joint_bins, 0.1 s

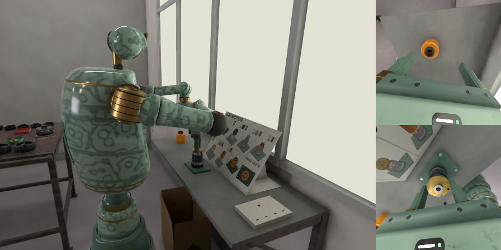R joints 78 6 -87 89 -143 111 81, 416 34 969, 0 -1 -100, -58 -82 1, 55. L joints 70 60 -61 84 117 -118 -48, 498 422 1019, 0 0 -100, 95 -31 0, 110. Torso joints 389. Base. Camera -45 -941 1404, 37 89 -28, 92 -38 1

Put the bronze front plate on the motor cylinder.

127 128 127 127 127 127 128 105 128 128 128 128 128 128 128 255 128 128 128 128
